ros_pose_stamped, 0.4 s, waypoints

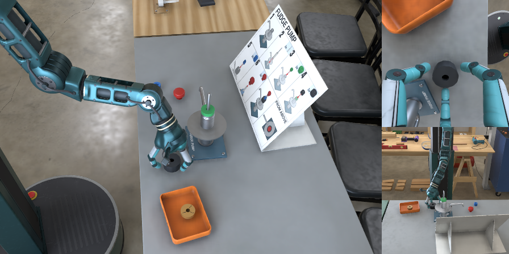R 451 -235 829, 0 0 -100, -51 86 0, 70, tips 0 -43 152, 38 22 153, -38 22 153. Base. Camera 231 -889 1817, 25 59 -77, 93 -37 2
pose: {position: {x: 0.4514, y: -0.2345, z: 0.8289}, orientation: {x: 0.264, y: -0.965, z: -0.001, w: 0.000}}
gripper: {position: 0.0705}
thumb: {thumb_x: 0.0000, thumb_y: -0.0434, thumb_z: 0.1522}
index: {index_x: 0.0376, index_y: 0.0217, index_z: 0.1526}
middle: {middle_x: -0.0379, middle_y: 0.0219, middle_z: 0.1526}
base: {forward: 0.0000, left: 0.0000, turn_left: 0.000}

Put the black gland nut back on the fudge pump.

pose: {position: {x: 0.4514, y: -0.2346, z: 0.8189}, orientation: {x: 0.264, y: -0.965, z: 0.000, w: -0.001}}
gripper: {position: 0.0710}
thumb: {thumb_x: 0.0000, thumb_y: -0.0442, thumb_z: 0.1519}
index: {index_x: 0.0375, index_y: 0.0219, index_z: 0.1521}
middle: {middle_x: -0.0386, middle_y: 0.0223, middle_z: 0.1522}
